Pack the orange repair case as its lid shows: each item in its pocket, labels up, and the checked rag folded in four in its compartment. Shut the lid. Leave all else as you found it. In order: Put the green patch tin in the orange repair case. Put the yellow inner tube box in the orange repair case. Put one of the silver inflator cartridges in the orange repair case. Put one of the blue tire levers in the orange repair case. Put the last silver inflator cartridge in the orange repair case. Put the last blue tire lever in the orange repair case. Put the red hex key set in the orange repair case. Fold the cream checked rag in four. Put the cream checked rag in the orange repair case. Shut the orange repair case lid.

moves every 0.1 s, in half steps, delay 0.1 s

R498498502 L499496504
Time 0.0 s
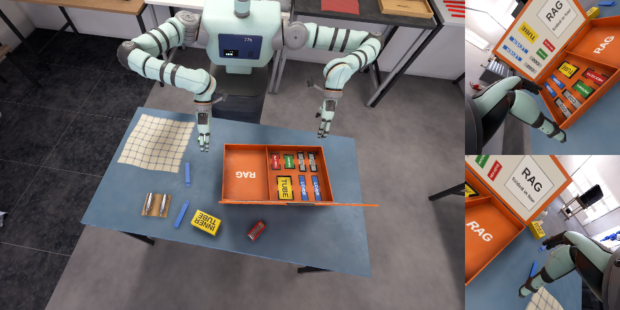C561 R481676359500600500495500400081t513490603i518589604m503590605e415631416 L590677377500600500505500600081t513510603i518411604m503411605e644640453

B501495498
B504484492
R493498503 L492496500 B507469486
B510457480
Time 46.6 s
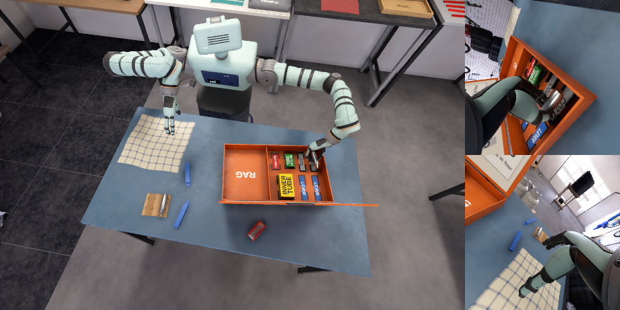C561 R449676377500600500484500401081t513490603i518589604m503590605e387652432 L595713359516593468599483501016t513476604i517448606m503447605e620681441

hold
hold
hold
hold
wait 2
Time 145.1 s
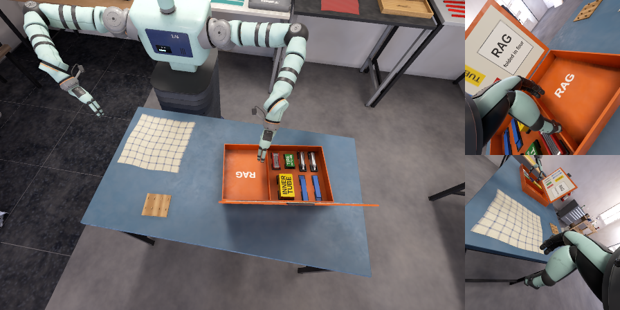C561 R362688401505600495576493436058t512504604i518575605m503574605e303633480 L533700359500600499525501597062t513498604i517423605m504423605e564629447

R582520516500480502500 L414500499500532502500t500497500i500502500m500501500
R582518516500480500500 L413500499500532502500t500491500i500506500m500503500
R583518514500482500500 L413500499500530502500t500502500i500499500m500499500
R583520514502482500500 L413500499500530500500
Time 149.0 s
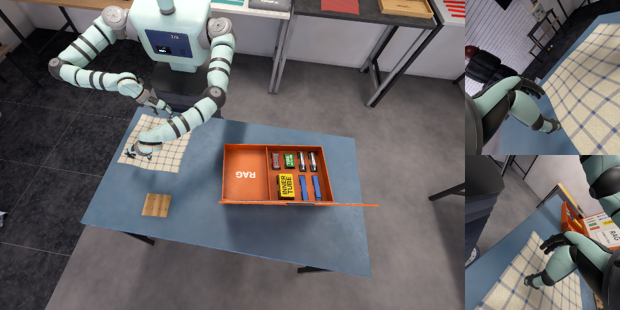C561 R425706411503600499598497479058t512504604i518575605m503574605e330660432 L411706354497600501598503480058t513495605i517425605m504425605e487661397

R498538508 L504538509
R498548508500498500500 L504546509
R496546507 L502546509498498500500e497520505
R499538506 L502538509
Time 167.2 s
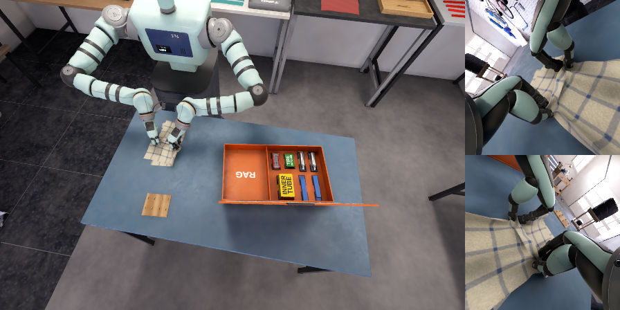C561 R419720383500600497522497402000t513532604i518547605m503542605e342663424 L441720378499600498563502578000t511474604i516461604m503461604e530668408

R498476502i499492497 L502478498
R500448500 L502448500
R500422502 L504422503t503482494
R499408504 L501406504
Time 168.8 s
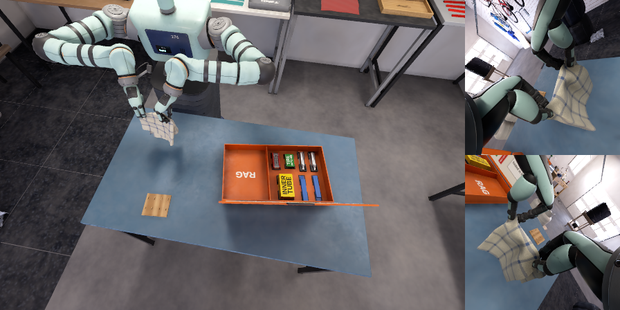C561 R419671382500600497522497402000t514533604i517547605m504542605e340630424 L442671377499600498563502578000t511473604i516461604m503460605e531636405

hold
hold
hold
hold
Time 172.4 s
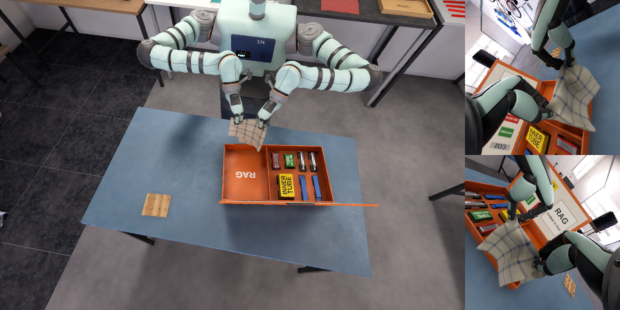C561 R510671376501600497521497402000t514533604i517547605m504542605e432630419 L532671371499600498563502578000t511473604i516461604m503460605e622636398

hold
hold
hold
hold
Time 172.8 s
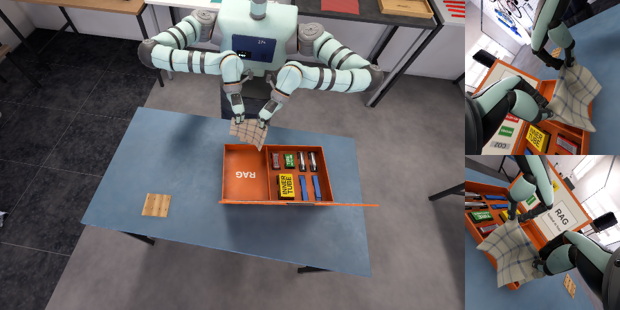C561 R510671376501600497521497402000t514533604i517547605m504542605e432630418 L533671371499600498563502578000t511473604i516461604m503460605e622636398

hold
hold
hold
hold
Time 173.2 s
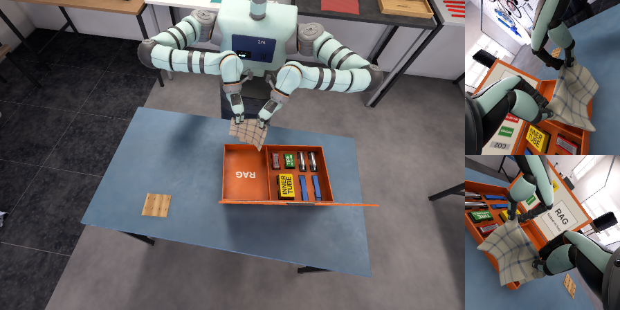C561 R510671376501600497521497402000t514533604i517547605m504542605e432630419 L533671371499600498563502577000t511473604i516461604m503460605e622636398

hold
R498512512500492500500 L499510516500492500500
R496526520500484500500 L498526532500484500500
R495540524500476500500 L494538542500478500500
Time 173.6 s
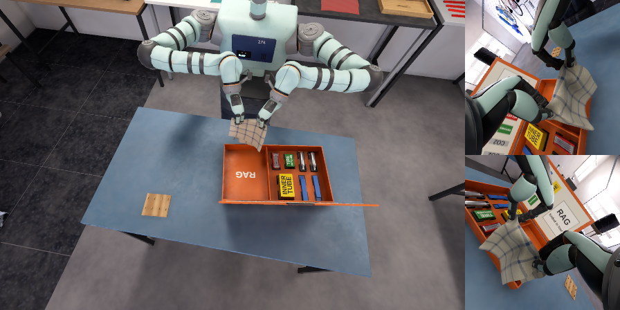C561 R510673378501600497525497403000t514533604i517547605m504542605e431631419 L533673373499600498560503580000t511473604i516461604m503460605e622636398

R494550521500470500500 L494548542500474500500
R493552496500476500500 L494552511500478500500
R494550466500488500500 L495550475500486500500
R499544441500494500500 L498544447
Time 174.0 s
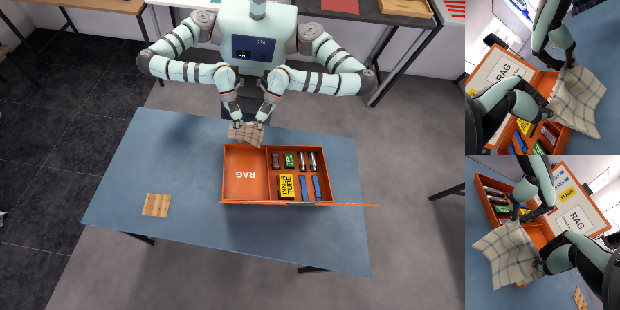C561 R509684378501600497542497409000t514533604i517547605m504542605e426642421 L531684378499600498546502589000t511473604i516461604m503460605e618639396

R502538429 L501538431
R500536429 L502538427
R499538431 L501538431498500500500
R500540439 L500540439
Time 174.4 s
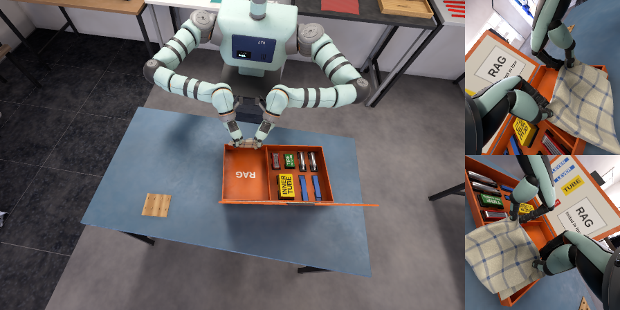C561 R509693363501600498544498410000t514533604i517547605m504542605e430650419 L532694362499600499544502590000t511473604i516461604m503460605e617647395

R499542445 L499542445
R500544447 L500544447
R500544449 L500544449
R500542449 L500542449
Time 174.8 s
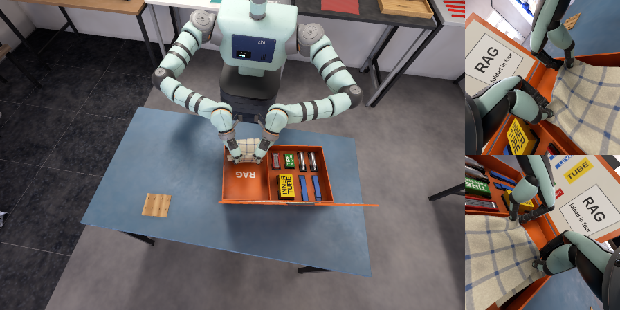C561 R509704350501600498544498410000t514533604i517547605m504542605e437657416 L531704350499600498544502590000t511473604i516461604m503460605e614654395

R500538449 L500538449
R500532449 L500532447
R500526449 L500526447
R500518447 L500518449
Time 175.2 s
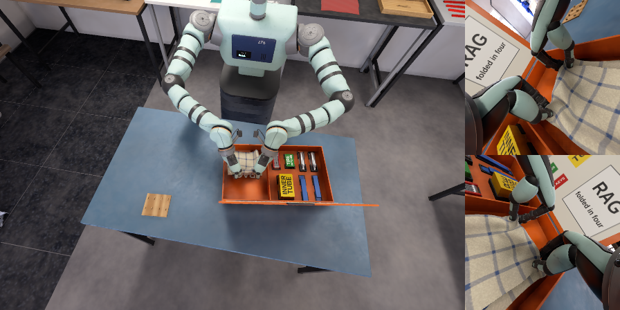C561 R509713338501600498544498410000t514533604i517547605m504542605e445662414 L531713338499600499544502590000t511473604i516461604m503460605e609660394

R500510449 L499512451
R500506457 L501506455
R500502467 L501500465
R500496482t500508497i500496498m500499499 L500496480t503487496i501505497m500499499
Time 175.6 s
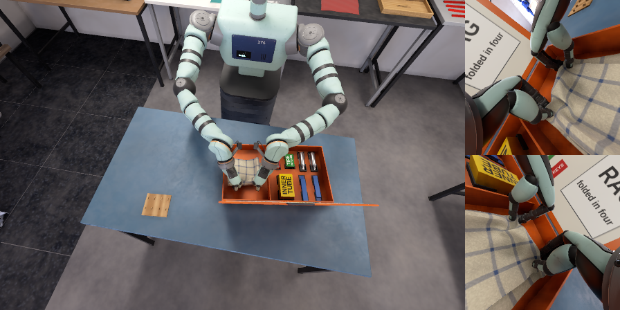C561 R509716328501600498544498410000t514533604i517547605m504542605e456663411 L531716328499600498544502590000t511473604i516461604m503460605e603662393

Rt499498500i501504500m500508500 Lt502497499i502492501m500490500
Rt498490501i501509501m500511500 Lt502504500i502485502m500487500
Rt498488501i501509501m500513500 Lt501507500i501484500m501487500
Li500488500m500490501
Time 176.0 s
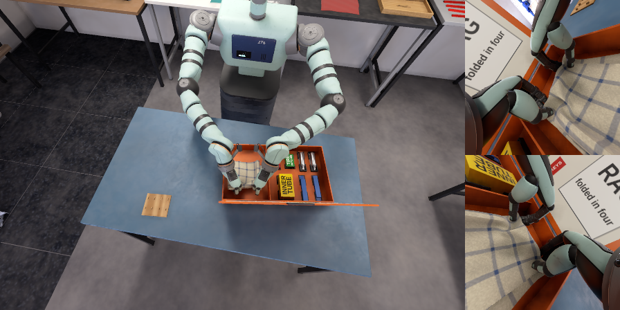C561 R509716326501600498543497410010t513528604i518552605m504550605e460663411 L531716326499600498544502590010t513473604i518451606m503450605e601662392

Rt500496500 Lt500503501i500495500m500495501
Rt500499500
R500494502 L500494502
R499478496 L499480494
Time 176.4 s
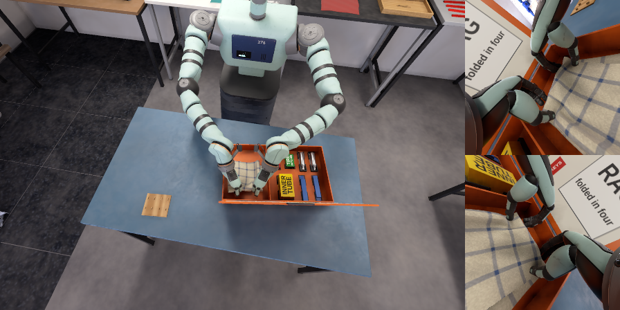C561 R509716326501600497543497410022t513522605i518557606m504557605e460663411 L531716326499600498544502590022t513478605i518443606m503443606e601662392

R500458492 L500460490
R499436504 L499436504
R499422526 L499422524e517458495
R501428559e433468507 L499428559e532458502
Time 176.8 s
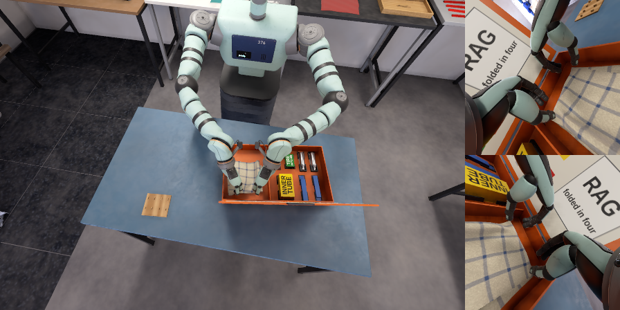C561 R509706325501600497543497410022t513522605i518557606m504557605e459659410 L531706325499600497544503590022t513478605i518443606m503443606e602658392

R499446586e424472515 L499446586
R498460593 L501458590
R499470586 L500468584
R501478565 L499478565
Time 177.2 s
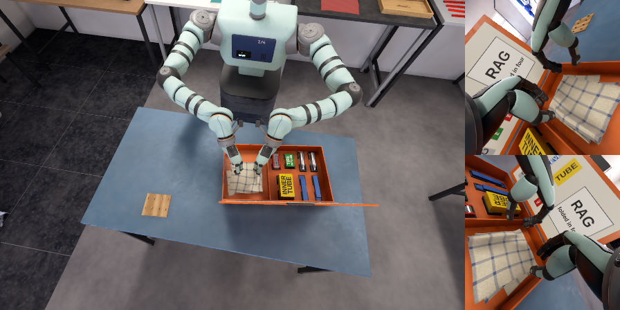C561 R508695342501600496543496410022t513522605i518557606m504557605e443653413 L531695342499600497544504590022t513478605i518443606m503443606e611650393

R501484545 L499484545
R499490524 L499490524
hold
hold
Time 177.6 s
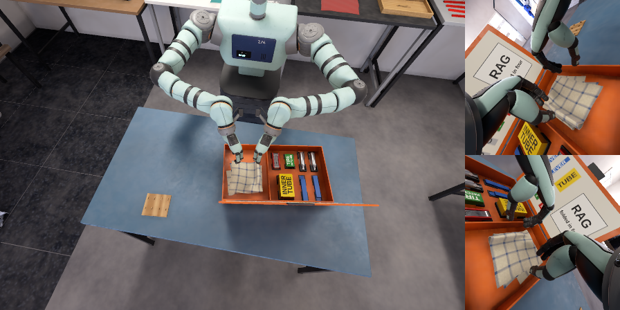C561 R509693350501600497543497410022t513522605i518557606m504557605e437651415 L531693350499600497544503590022t513478605i518443606m503443606e614648394

L500498502
R497498505t500498500i500502500m500502500 L500496500t500501500i500499500m500499500
R483496515t500496500i500504500m500504500 L506482491496498501500t500503500i500497500m500497500
R462494527500496500500 L511466478489496504500
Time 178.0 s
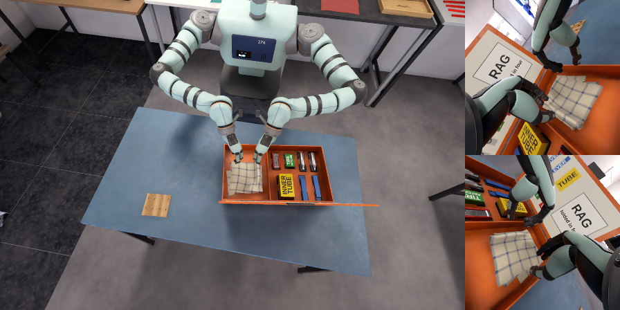C561 R508693350501600497543497410024t513521605i518558606m504558605e437651415 L532692349499600497544503590023t513478605i518443606m503443606e614648394

R443494540500494500500 L515450464482494507500
R430494547502494500500 L521438453478492508500
R427492551502494500500 L527426444474492509500
R425492550502492500500 L529420436472490509500
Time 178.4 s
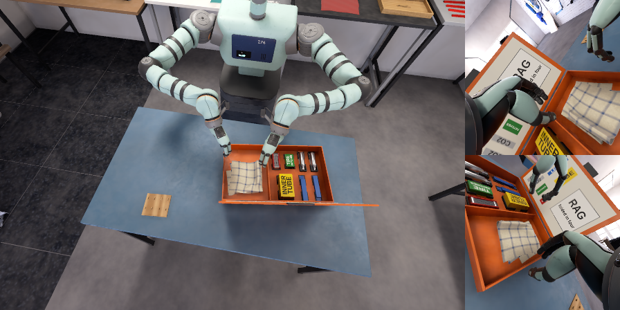C561 R495692359501600497547497412030t512518605i518561606m504561605e425650422 L536681340494598483539518590027t513481605i518441606m503440606e617645395

R425494550502492500500 L532416433471488511500
R425494550502494498500 L532416433469490510500
R425494550504494501500 L531416435469490510500
R426492553504492501500 L529418434469488510500
